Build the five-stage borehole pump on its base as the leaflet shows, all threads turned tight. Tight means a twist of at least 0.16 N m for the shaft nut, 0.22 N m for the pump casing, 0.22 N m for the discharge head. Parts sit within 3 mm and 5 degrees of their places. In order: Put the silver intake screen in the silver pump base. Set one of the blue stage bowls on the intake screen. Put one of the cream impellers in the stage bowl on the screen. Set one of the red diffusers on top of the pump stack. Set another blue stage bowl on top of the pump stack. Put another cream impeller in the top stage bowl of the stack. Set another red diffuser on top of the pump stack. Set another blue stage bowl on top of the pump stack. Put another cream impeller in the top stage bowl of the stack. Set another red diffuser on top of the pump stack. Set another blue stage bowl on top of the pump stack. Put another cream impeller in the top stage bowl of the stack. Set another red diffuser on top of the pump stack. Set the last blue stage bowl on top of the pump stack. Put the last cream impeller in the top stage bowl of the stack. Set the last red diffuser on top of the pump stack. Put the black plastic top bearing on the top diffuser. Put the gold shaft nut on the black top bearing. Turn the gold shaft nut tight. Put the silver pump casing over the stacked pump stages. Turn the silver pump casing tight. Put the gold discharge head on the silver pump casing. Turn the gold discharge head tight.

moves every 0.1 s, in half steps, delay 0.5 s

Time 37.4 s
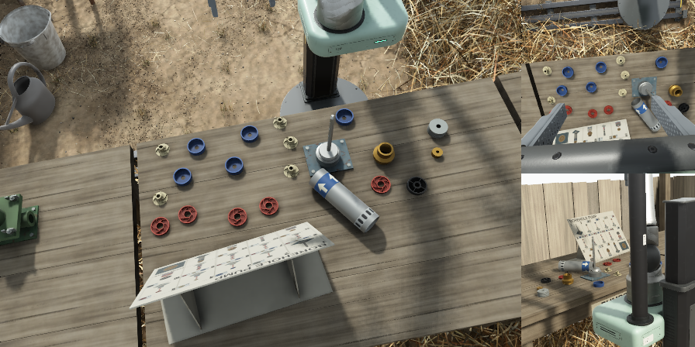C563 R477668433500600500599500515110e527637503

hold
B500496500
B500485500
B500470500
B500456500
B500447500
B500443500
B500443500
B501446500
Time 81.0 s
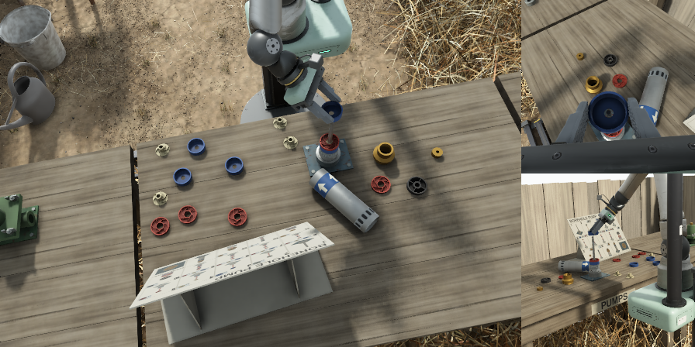C563 R526723402566571474463500407049e494635495

R500524500
R500526500
R500528500
R500534500
R500550500
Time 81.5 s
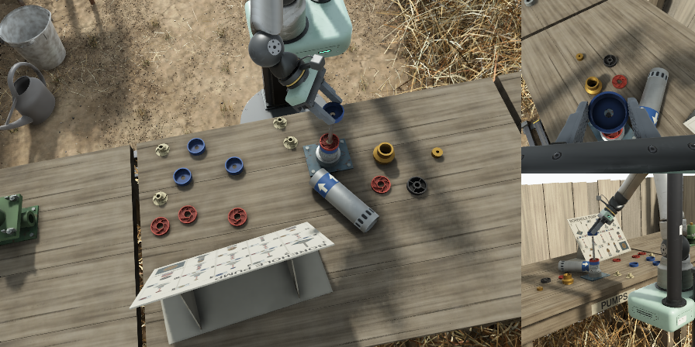C563 R527724402566571474463500407049e494636494

R500564500
R500572500e481520454
R498576501
R498566501
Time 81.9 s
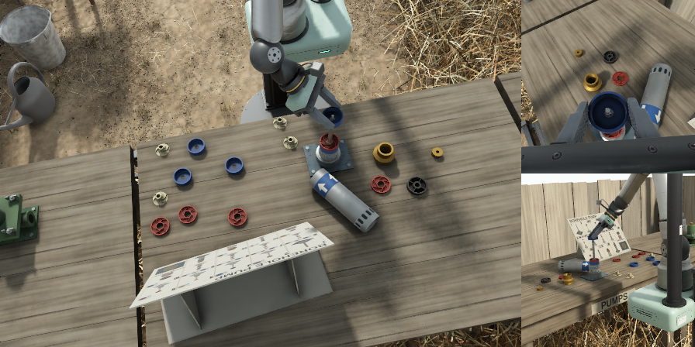C563 R526730402566571474463500407049e493637490

R500550500
R500534500
R500520500
R500508500
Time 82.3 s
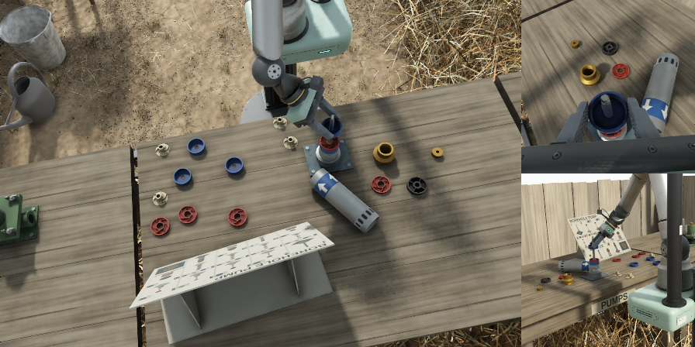C563 R527745402566571474463500407049e490641481

hold
hold
R500502500500500500520
hold
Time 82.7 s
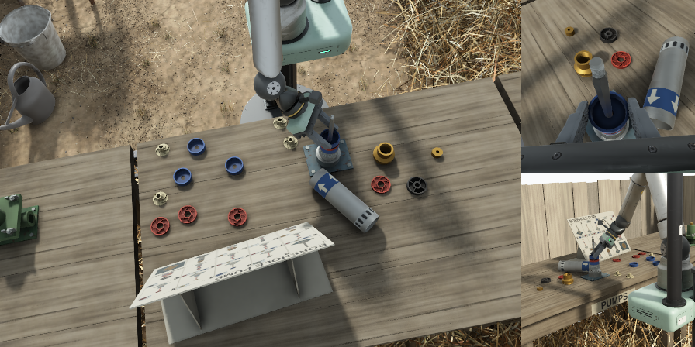C563 R527755402566571474463500407049e488644475

hold
hold
R493498503
R483496505
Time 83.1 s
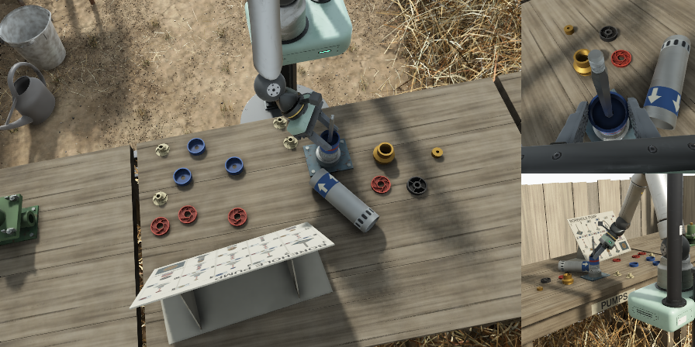C563 R527755402566571474463500407067e488644475

R465494515
R442496527
R424510536500500500470
R420530542
R429548543502498499500
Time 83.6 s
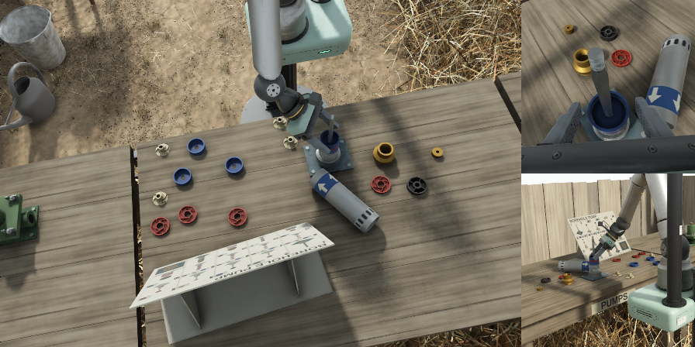C563 R525755403566571474463500407069e487643476

R441558535
R461554525500498500500
R479540513
R493524505501498502500
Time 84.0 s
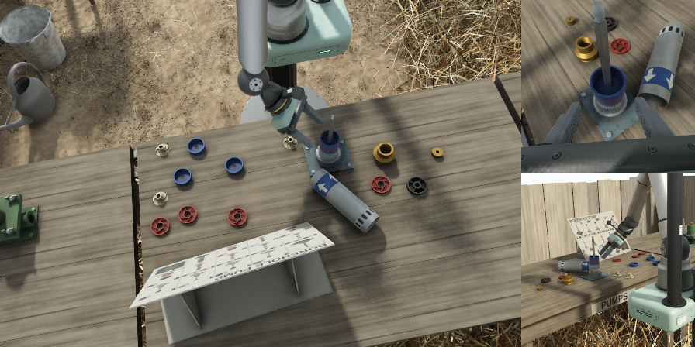C563 R512756409566571474463500407052e482643478

R498510501
hold
hold
R502518499500494500500
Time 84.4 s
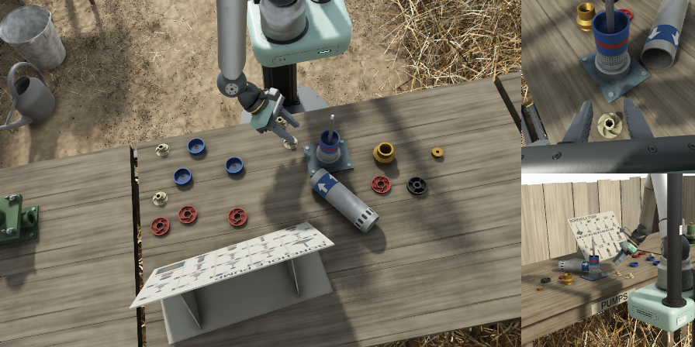C563 R501767416566570475464500407039e475648472

R503534501500486500500
R500536500
R500526500500496500500
R500514500
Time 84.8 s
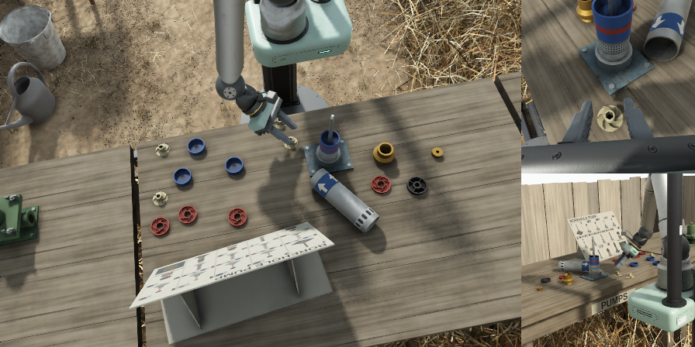C563 R501770416566571475465500406039e475648472

hold
hold
hold
R500500500500500500460
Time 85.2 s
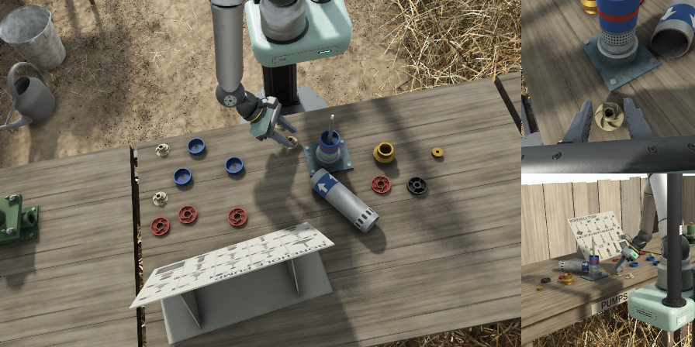C563 R501776416568571480471500404039e472653466

hold
hold
hold
R500498500
R500488500
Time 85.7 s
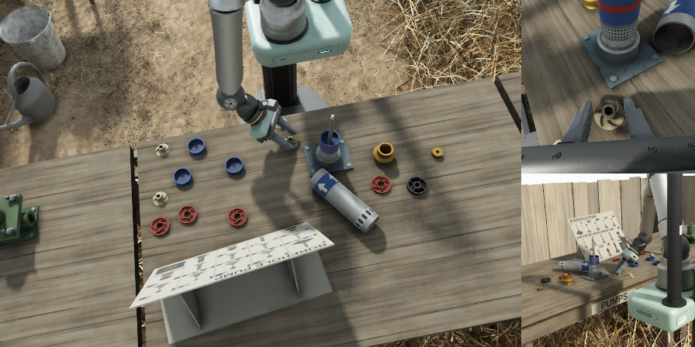C563 R501777416568571480472500404039e472653465

R500474500
R506450498500502500500
R512428493
R521412489500504500500
